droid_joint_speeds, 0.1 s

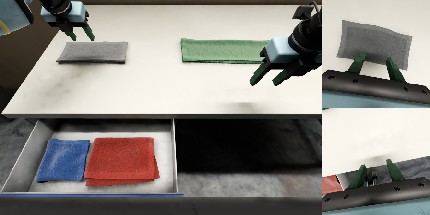R joints 132 59 -90 115 90 -90 56, 503 -281 910, 16 0 -99, 0 -100 0, 53. L joints 125 34 -87 64 78 -76 31, 728 283 899, 37 1 -93, 0 -100 -1, 55. Torso joints 319. Base. Head 0 56. Camera 213 0 1208, 56 0 -83, 0 -100 0

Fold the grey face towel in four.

[0.00, -0.01, 0.00, 0.00, 0.00, 0.00, 0.01, 0.52, -0.01, 0.04, 0.02, -0.02, 0.01, 0.01, -0.06, 0.50, 0.000, 0.004, -0.019, 0.00, 0.00, 0.00]
